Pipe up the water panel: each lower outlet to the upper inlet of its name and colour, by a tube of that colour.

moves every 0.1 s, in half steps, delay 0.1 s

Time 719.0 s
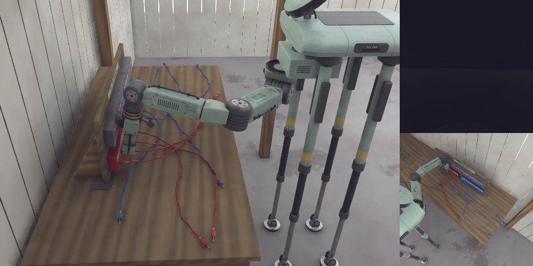C532 R433707554482598499492500600012e533662546

R506500499500498497510
R506500499500498497508
hold
hold
R507492500501500498509
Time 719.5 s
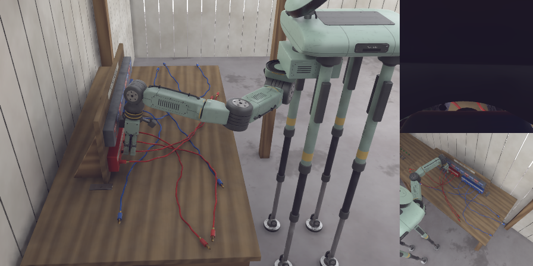C532 R434707554483599498491500600020e533662546

R520476500
R537468487500492500500
R552468471500478500500e545478476
R560478450501464498500e555478473
R561492431502452497500
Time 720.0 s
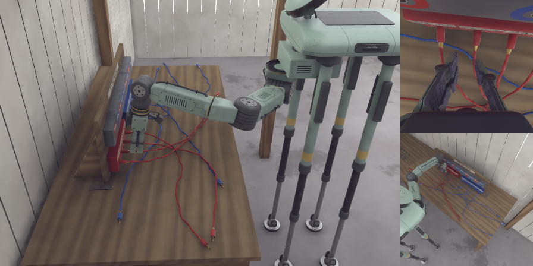C532 R445701548484599496476500597029e542658541

R561504418501444496500
R562508414501440496500
R561508415502440497500e548496483
R563510412502438497500e546496485
R563510412502440497500e544494488
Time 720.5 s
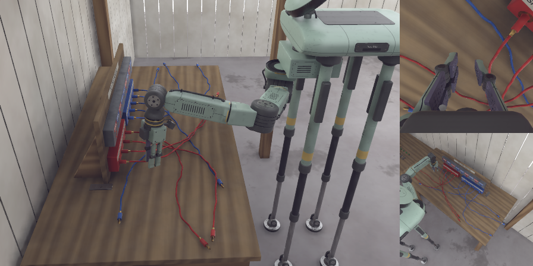C532 R461702526490599491429500571029e556658536

R561510411502440497500
R560508413502440497500
R561510415501442498500
R560510413503440500500e528502493
R560510413503440500500e525498496
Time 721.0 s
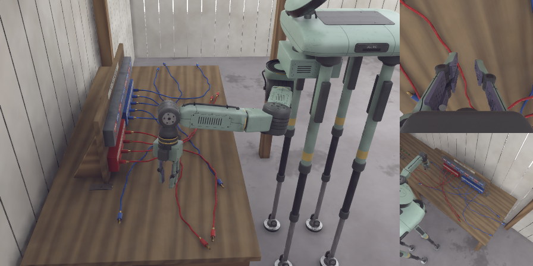C532 R478705502497600491403500522029e565659533

R561508411503440500500
R562510414503440500500
R562510414503440500500
R558510416503444500500
R551508425500450500500e490500500
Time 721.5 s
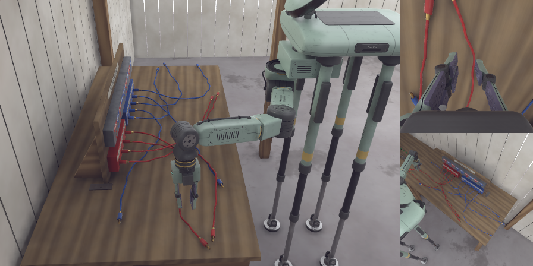C532 R493707481502600494404500472029e568660533

R546508435500454500500e489498502
R537504447500464500500
R528504459500472500500
R518502473500482500500
R508502489
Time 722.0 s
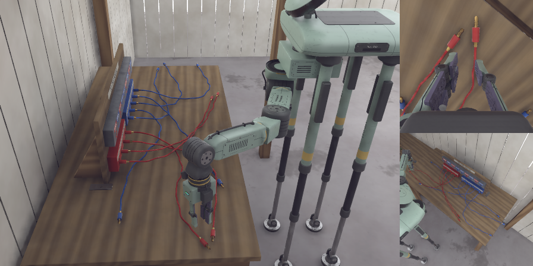C532 R504709466503600496420500440029e563661533

hold
R500500500
hold
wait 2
B500506500
B501514500
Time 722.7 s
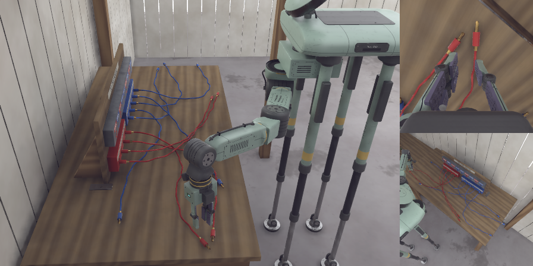C532 R504709466503600496420500440029e563661533

B501520500
R500502497500498500500 B501518500
B500511500
hold
hold
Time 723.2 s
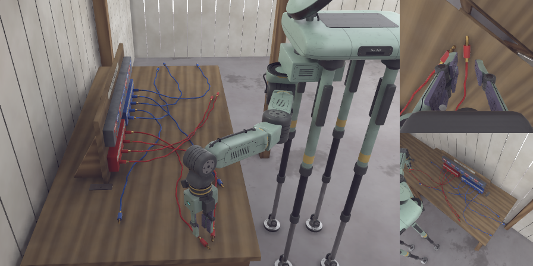C532 R504709458503600496421500439029e563661526

hold
R500502500
hold
hold
R498514499500500500492
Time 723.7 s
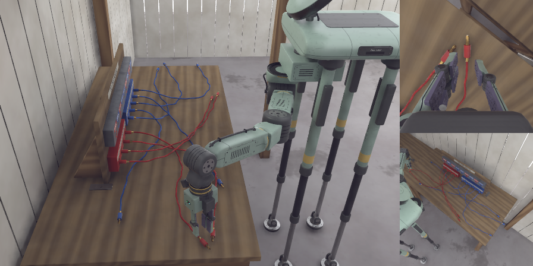C532 R504709458503600496421500439029e563661526

R497530498
R496538499
R497536500
R500528500
R501520498
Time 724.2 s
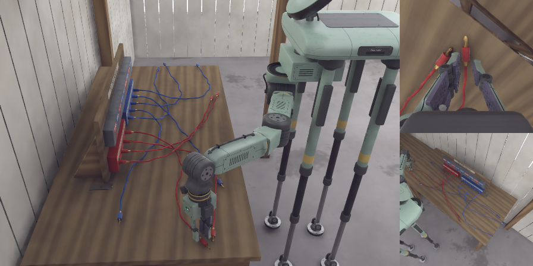C532 R503716458503600496421500439021e564665525

R500510500
R500504500
hold
R500500500500500500478
hold
hold
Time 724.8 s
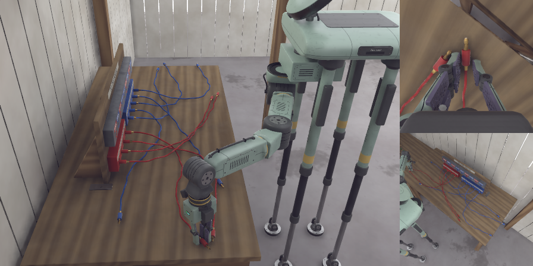C532 R504719458503600496421500439019e564666525

hold
hold
hold
hold
hold
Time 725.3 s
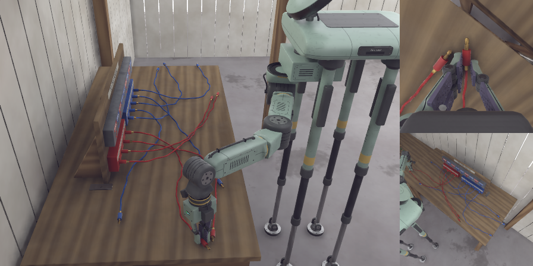C532 R504719458503600496421500439012e564666525

hold
hold
R498482503500502500500
R494462508500504500500
R482446524500510500500
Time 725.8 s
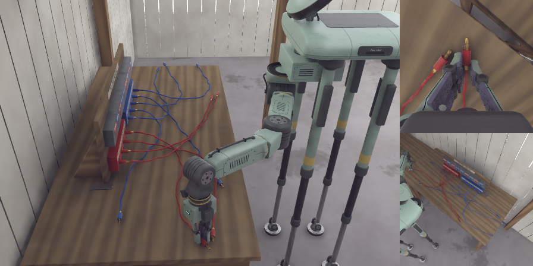C532 R503717458503600496420500439012e564666525

R471442543500518500500e505468504
R457440565500528500500e509464504
R449442579501534498500e504466508
R444444588503538500500e492470507
R438440593503540500500e484472511
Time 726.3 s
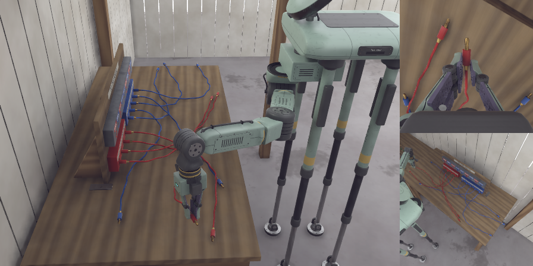C532 R493701474502600495409500459012e565656527

R438440593500540500500e479472512
R438442593502540501500e472472514
R439442592503540500500e464474518
R437442595503540500500e456470522
R440446597500540500500
